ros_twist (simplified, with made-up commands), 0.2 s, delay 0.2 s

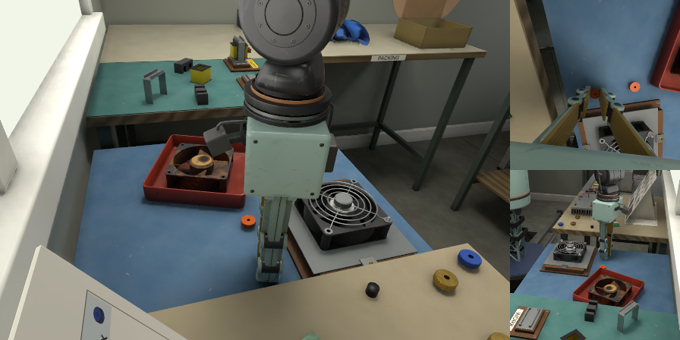R 575 736 26, 0 0 -100, 96 -28 1, 24. Camera 266 866 413, 78 -25 -57, -27 -96 6

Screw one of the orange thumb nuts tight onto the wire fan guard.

twist: {linear: {x: 0.000, y: -0.001, z: 0.044}, angular: {x: 0.00, y: 0.00, z: 0.00}}
gripper: {position: 0.014}
